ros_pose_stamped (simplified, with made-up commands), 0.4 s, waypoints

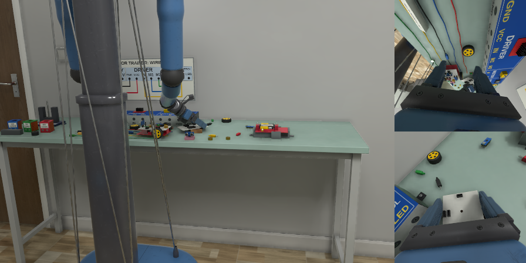R 504 -215 831, 50 -61 -62, -78 -63 -1, 86. L 468 223 954, -8 -45 -89, 93 -35 9, 65. Base. Camera -1344 -645 1270, 94 23 -24, 23 -97 -3
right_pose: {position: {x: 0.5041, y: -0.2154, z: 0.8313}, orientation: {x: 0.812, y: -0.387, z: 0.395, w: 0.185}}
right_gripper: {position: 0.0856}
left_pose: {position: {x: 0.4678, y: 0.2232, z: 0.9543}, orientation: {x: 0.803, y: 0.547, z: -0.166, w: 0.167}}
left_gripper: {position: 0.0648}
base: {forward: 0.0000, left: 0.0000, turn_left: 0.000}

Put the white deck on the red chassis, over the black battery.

right_pose: {position: {x: 0.5014, y: -0.2374, z: 0.8539}, orientation: {x: 0.802, y: -0.408, z: 0.390, w: 0.196}}
right_gripper: {position: 0.0756}
left_pose: {position: {x: 0.4679, y: 0.2231, z: 0.9543}, orientation: {x: 0.803, y: 0.547, z: -0.166, w: 0.167}}
